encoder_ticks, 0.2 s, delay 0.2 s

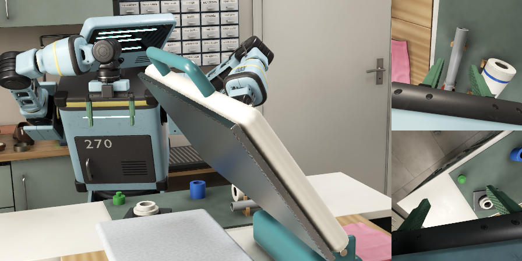R joints 151 3 -87 81 -60 98 -99, 428 53 248, 0 0 -100, 0 100 0, 110. L joints -3 135 15 97 114 -56 133, 548 449 93, 22 14 -97, -92 -31 -25, 49. Torso joints 370. Camera 2248 370 622, -98 -4 -22, -3 100 -3
3765,2084,1054,2970,1370,3169,921,110,2018,3581,2222,3150,3340,1413,3562,49,370

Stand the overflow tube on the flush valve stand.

3766,2085,1054,2971,1370,3169,921,110,1937,3577,2224,3121,3315,1473,3565,49,370
